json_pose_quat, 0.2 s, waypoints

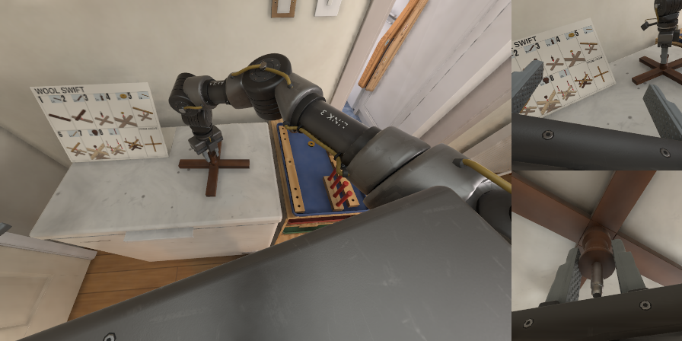R 589 4 919, 0 -1 -100, 41 -91 1, 33. L 409 480 1144, 77 -63 -8, -61 -68 -41, 110. Base. Head -19 57. Camera 116 -22 1486, 52 -18 -84, -32 -95 0
{"right": {"position": [0.589, 0.004, 0.919], "rotation": [0.003, 0.978, 0.207, 0.000], "gripper": 0.033}, "left": {"position": [0.409, 0.480, 1.144], "rotation": [0.091, 0.625, -0.387, 0.672], "gripper": 0.110}, "base": [0.000, 0.000, 0.000], "head": [-0.327, 0.994]}

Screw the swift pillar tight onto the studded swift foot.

{"right": {"position": [0.589, 0.004, 0.914], "rotation": [0.003, 0.998, 0.069, 0.000], "gripper": 0.022}, "left": {"position": [0.410, 0.480, 1.144]}}
